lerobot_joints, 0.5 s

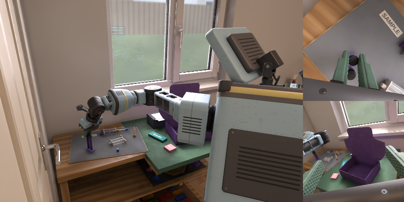R joints 69 17 -5 139 -99 78 5, 395 -65 1179, 28 96 -7, 96 -28 -4, 110. L joints 115 42 93 99 -62 -79 108, 102 806 915, 14 44 -89, 95 -30 0, 17. Torso joints 389. Base. Camera -729 179 1484, 89 28 -36, 31 -95 1
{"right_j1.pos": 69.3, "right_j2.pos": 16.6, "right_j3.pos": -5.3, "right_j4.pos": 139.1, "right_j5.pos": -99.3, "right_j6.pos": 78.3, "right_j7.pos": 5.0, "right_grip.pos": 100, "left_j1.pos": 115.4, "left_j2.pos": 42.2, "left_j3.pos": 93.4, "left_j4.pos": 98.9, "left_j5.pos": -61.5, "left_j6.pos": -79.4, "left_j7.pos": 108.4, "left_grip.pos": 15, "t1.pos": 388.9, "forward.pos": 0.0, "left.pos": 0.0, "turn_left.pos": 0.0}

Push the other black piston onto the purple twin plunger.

{"right_j1.pos": 69.3, "right_j2.pos": 16.6, "right_j3.pos": -5.3, "right_j4.pos": 139.2, "right_j5.pos": -99.3, "right_j6.pos": 78.3, "right_j7.pos": 5.0, "right_grip.pos": 100, "left_j1.pos": 114.8, "left_j2.pos": 42.2, "left_j3.pos": 94.9, "left_j4.pos": 98.7, "left_j5.pos": -60.9, "left_j6.pos": -78.3, "left_j7.pos": 108.0, "left_grip.pos": 24, "t1.pos": 388.9, "forward.pos": -0.2, "left.pos": 0.0, "turn_left.pos": 0.0}
